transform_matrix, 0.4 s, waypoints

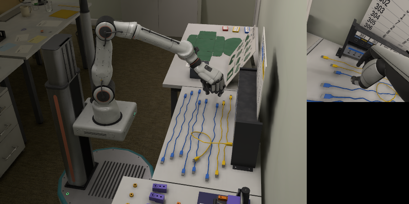R 638 132 130, 10 9 -99, 97 -25 7, 27, tips 21 33 177, 21 100 178, 9 62 106, -14 57 94, -30 55 84. Base. Camera 720 -1508 1144, -21 81 -55, 97 23 -3
matrix: 0.242 0.965 0.097 0.638 0.964 -0.251 0.090 0.132 0.112 0.072 -0.991 0.130; gripper: 0.027; thumb: 0.021 0.033 0.177; index: 0.021 0.100 0.178; middle: 0.009 0.062 0.106; ring: -0.014 0.057 0.094; little: -0.030 0.055 0.084
base: 0.000 0.000 0.000

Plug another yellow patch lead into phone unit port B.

matrix: 0.003 1.000 0.030 0.696 0.998 -0.005 0.057 0.205 0.057 0.029 -0.998 0.057
